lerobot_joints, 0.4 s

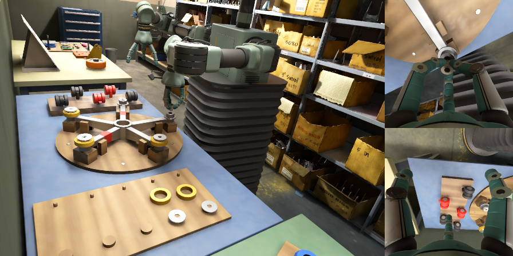R joints 94 73 -77 125 -126 129 114, 365 -360 221, 0 0 -100, 29 96 0, 142, tips 0 -82 147, 71 41 147, -71 41 147. L joints 91 21 -94 129 -124 105 -7, 337 47 124, 0 0 -100, 14 -99 0, 9, tips 0 9 146, 12 -7 146, -13 -7 146. Torso joints 350. Base. Camera 710 1035 523, -40 -81 -42, -91 39 12
{"right_j1.pos": 94.1, "right_j2.pos": 72.8, "right_j3.pos": -76.9, "right_j4.pos": 124.7, "right_j5.pos": -126.0, "right_j6.pos": 129.5, "right_j7.pos": 113.6, "right_grip.pos": 100, "right_thumb_x.pos": 0.0, "right_thumb_y.pos": -81.8, "right_thumb_z.pos": 146.7, "right_index_x.pos": 70.7, "right_index_y.pos": 40.8, "right_index_z.pos": 146.7, "right_middle_x.pos": -70.7, "right_middle_y.pos": 40.8, "right_middle_z.pos": 146.7, "left_j1.pos": 91.1, "left_j2.pos": 21.3, "left_j3.pos": -93.9, "left_j4.pos": 129.4, "left_j5.pos": -124.4, "left_j6.pos": 104.6, "left_j7.pos": -6.9, "left_grip.pos": 7, "left_thumb_x.pos": 0.0, "left_thumb_y.pos": 9.4, "left_thumb_z.pos": 145.5, "left_index_x.pos": 12.0, "left_index_y.pos": -7.0, "left_index_z.pos": 146.0, "left_middle_x.pos": -13.0, "left_middle_y.pos": -7.3, "left_middle_z.pos": 146.0, "t1.pos": 350.0, "forward.pos": 0.0, "left.pos": 0.0, "turn_left.pos": 0.0}

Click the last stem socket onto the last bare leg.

{"right_j1.pos": 94.1, "right_j2.pos": 72.8, "right_j3.pos": -76.9, "right_j4.pos": 124.7, "right_j5.pos": -126.0, "right_j6.pos": 129.5, "right_j7.pos": 113.6, "right_grip.pos": 100, "right_thumb_x.pos": 0.0, "right_thumb_y.pos": -81.8, "right_thumb_z.pos": 146.7, "right_index_x.pos": 70.7, "right_index_y.pos": 40.8, "right_index_z.pos": 146.8, "right_middle_x.pos": -70.7, "right_middle_y.pos": 40.8, "right_middle_z.pos": 146.8, "left_j1.pos": 91.1, "left_j2.pos": 21.7, "left_j3.pos": -94.0, "left_j4.pos": 129.5, "left_j5.pos": -124.4, "left_j6.pos": 104.6, "left_j7.pos": -7.1, "left_grip.pos": 0, "left_thumb_x.pos": 0.0, "left_thumb_y.pos": -0.7, "left_thumb_z.pos": 140.0, "left_index_x.pos": -4.7, "left_index_y.pos": -0.4, "left_index_z.pos": 136.9, "left_middle_x.pos": 3.5, "left_middle_y.pos": 0.8, "left_middle_z.pos": 136.5, "t1.pos": 350.0, "forward.pos": 0.0, "left.pos": 0.0, "turn_left.pos": 0.0}
